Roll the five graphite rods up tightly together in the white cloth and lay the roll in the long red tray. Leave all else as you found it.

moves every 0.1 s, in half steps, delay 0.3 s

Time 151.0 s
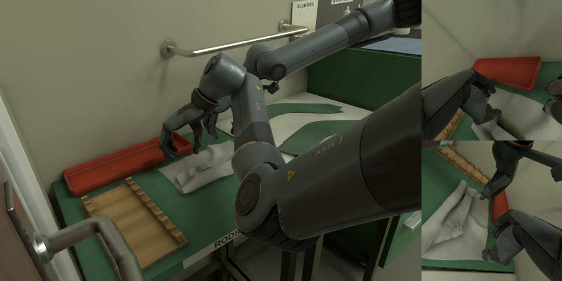C529 R502593434493599510404496474037t517520624i526574625m506574625r485574621e613519435 L474592408498600505600501508039t517481624i526426625m506426624r485426621e516560321

L486504503503480502500
hold
hold
L501500498500500500500
L500504500
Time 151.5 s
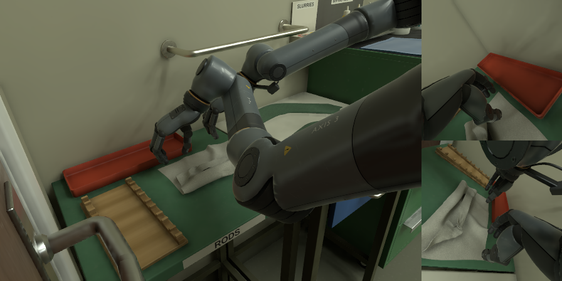C529 R502593434493599510404496474037t517520624i526574625m506574625r485574621e613518435 L469593409494600508594503534039t517481624i526426625m506426624r485426621e517557327

L497518505496500500500
L493532507491500499500
L494534506
L498528503497500498500
L499522502
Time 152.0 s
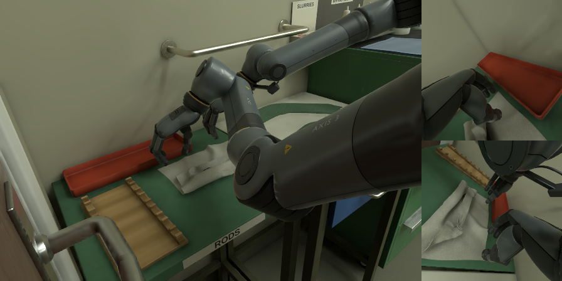C529 R502593434493599510404496474037t517520624i526574625m506574625r485574621e613518435 L468596410495600506594503534039t517481624i526426625m506426624r485426621e518556329

L500516500
hold
hold
hold
Lt500498500i500502500m500502500r500502500
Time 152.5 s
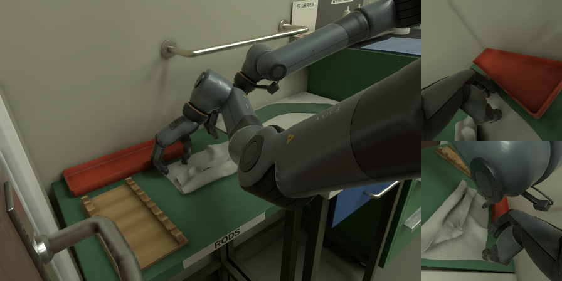C529 R502593434493599510404496474037t517520624i526574625m506574625r485574621e613518435 L467602411496600503594503534039t517481624i526426625m506426624r485426621e519555331

Lt500495499m500501500r501506500
L500506500t501489498i500505499m500502499
Lt502481496i499509498m500505499
R500500500 Lt502478494i499511497m500506498r500502500
Lt501485496i499509498m500506499r500502500
Lt499514504i501494502m500499502r500498500
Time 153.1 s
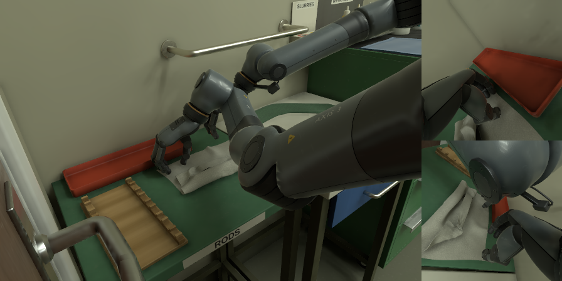C529 R502593434493599510404496474037t517520624i526574625m506574625r485574621e613519435 L468602411496600504594503534029t517474622i526430624m506428624r485431621e519555331

Lt499515505i501492503m500496502r500501500
L503500499t499514504i500494502m500498502r500499500
Lt499508502
Lt499508501
hold
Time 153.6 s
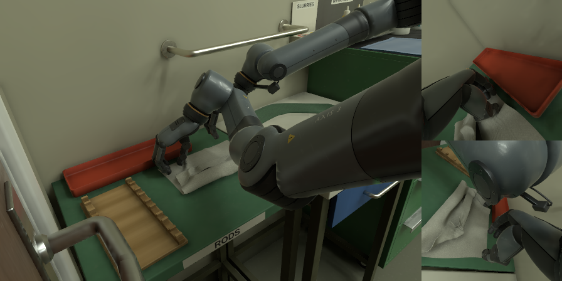C529 R502593434493599510404496474037t517520624i526574625m506574625r485574621e613518435 L468602411495600503594503534021t518469623i525432624m506431624r486432621e519555331

Lt499507501
Lt499506501
hold
L500506500499500502500
L502506501499500506500
L503506499499500506500t500499500i500501500m500501500r500504500
L503506499498500503500t501491498i500505499m500503499r501506500
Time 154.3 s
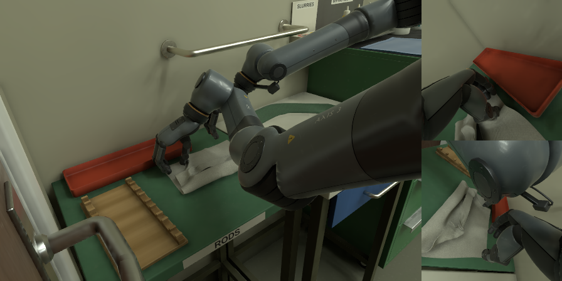C529 R502593434493599510404496474037t517520624i526574625m506574625r485574621e613518435 L468602411496600504594503534027t517475623i525432625m506432625r485431621e519555331

Lt502484496i499508498m500505498
Lt502483496i499508498m500505499r500503500
Lt501490498r500502500
Lt499512504i500495502m500497502r500496500
Lt499512504m500497501r500498500
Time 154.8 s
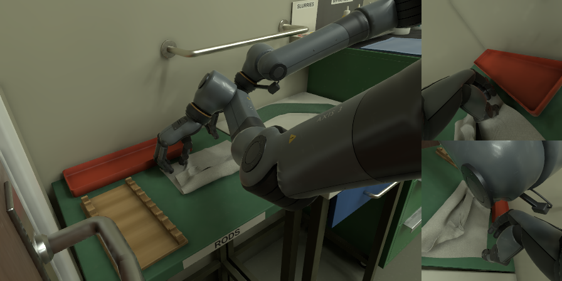C529 R502593434493599510404496474037t517520624i526574625m506574625r485574621e613519435 L468602411492600503594506534011t518464621i525438623m506435623r486437621e520556331

Lt499510503i500496502m500498502
Lt499508501m500501500
Lt499502501i500501500m500501500r500504500
Lt499503501i500502500m500503500r500502500
Lt499503501m500502500
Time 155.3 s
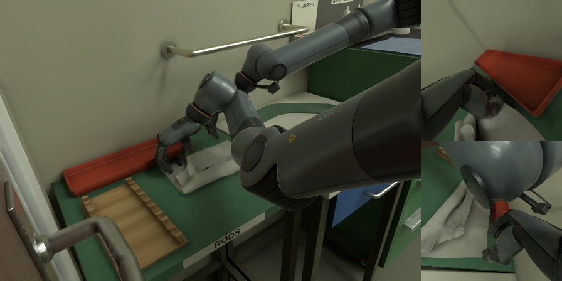C529 R502593434493599510404496474037t517520624i526574625m506574625r485574621e613518435 L468602411492600503594507534015t518467623i525435625m506435625r486435621e520556331

Lt499504501
hold
Lt499505501
hold
L500498500
L500488500t499506502
L502478501t499510501i500495500m500495500r499494500
L505474503t500509500i501490500m500490500r499490500
L507480507t501506499
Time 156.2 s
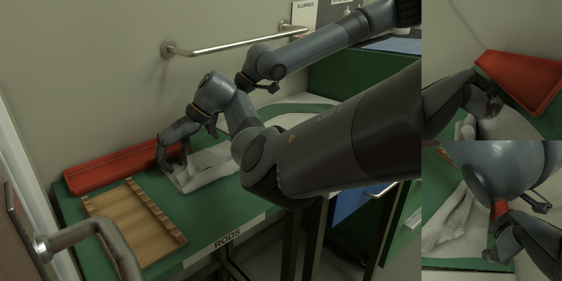C529 R502593434493599510404496474037t517520624i526574625m506574625r485574621e613518435 L468602411492600503594506534016t517469623i525437625m506437625r486438621e520556331

L512488512
L513498513
L513506510499500502500
L510510506
L505514503
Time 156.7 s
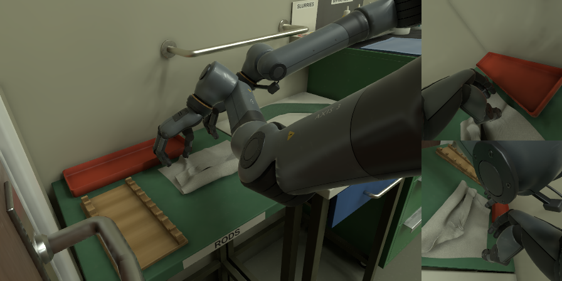C529 R502593434493599510404496474037t517520624i526574625m506574625r485574621e613518435 L469597412492600503594506534035t517479624i526428625m506428625r485428621e520554332

L500518500
L498522499
L500518500
hold
hold
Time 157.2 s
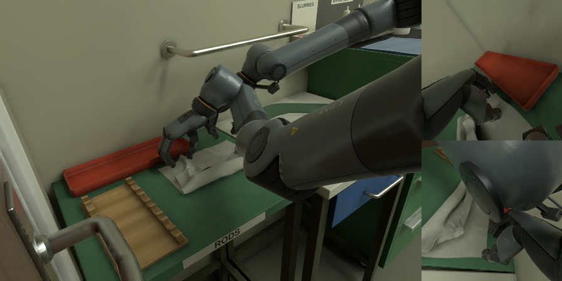C529 R502593434493599510404496474037t517520624i526574625m506574625r485574621e613518435 L471600414491600502594507534036t517479624i526427625m506427625r485428621e522554333

hold
R499506502498500499500t500502500i500498500m500498500r500498500 L500506500t500497500i500503500m500503500r500503500
R501510503496500500500t500505500m500499500 L503506499t500495499i500504499m500502499r501506500
R501510503496500500500t500501500m500499500 L504506500t501484497i499510498m500505499r501506500
R501510503496500500500 Lt502479495i499512497m500506498r500505500
